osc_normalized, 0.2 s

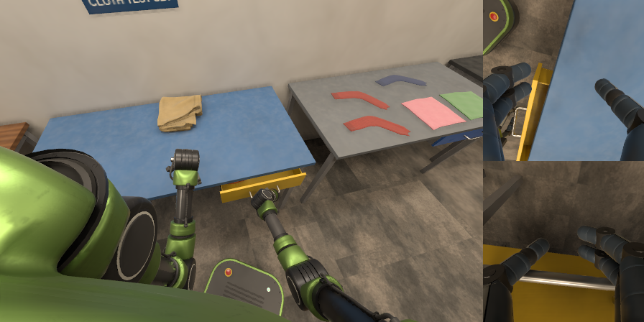R 524 35 679, 21 14 -97, -73 68 -6, 30, tips 0 -24 146, 12 23 147, -12 23 147. L 419 370 932, 5 5 -100, 70 71 7, 69, tips 0 44 146, 12 -42 147, -12 -43 147. Base. Head 20 55. Camera 100 26 1633, 54 20 -82, 34 -94 0

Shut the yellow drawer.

[0.025, 0.012, 0.004, 0.008, -0.017, -0.008, 0.52, 0.000, 0.000, 0.000, 0.000, 0.000, 0.000, 0.000, 0.000, 0.000, 0.000, 0.000, 0.000, 0.000, 0.000, 0.000, -0.10, 0.000, 0.000, 0.000, 0.000, 0.000, 0.000, 0.000, 0.000, 0.000, 0.000, 0.000, 0.000, 0.000, 0.000]
